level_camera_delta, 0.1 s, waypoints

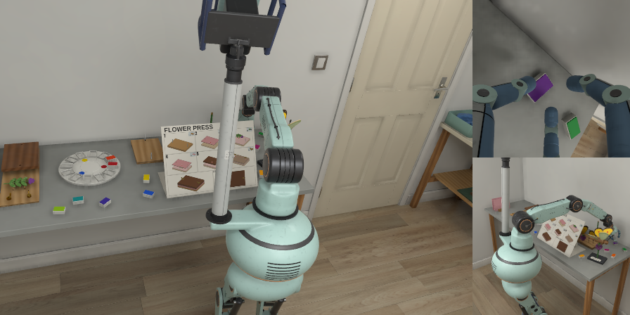R 166 1054 1978, -3 84 55, 85 -27 46, 43, tips 0 -29 146, 26 14 147, -25 15 146. Base. Camera 1113, 7 54 84, 99 -12 0

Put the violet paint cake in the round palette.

R501507504500500500501t500499500i500500500m499500500 B500500500
